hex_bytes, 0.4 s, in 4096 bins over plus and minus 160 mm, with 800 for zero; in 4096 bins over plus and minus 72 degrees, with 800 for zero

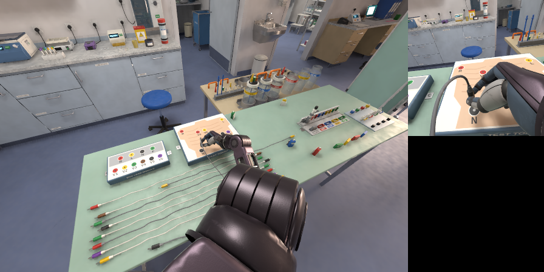R -7 545 447, -73 68 -4, -5 0 100, 1, tips 13 31 104, 13 50 105, 6 38 53, -8 36 47, -19 35 42. Base. Head -56 48. Camera 1481, 0 74 67, 100 0 0

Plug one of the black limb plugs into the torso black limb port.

800800800800800800FFF800800800800800800800800800800800800800800800800800800800800
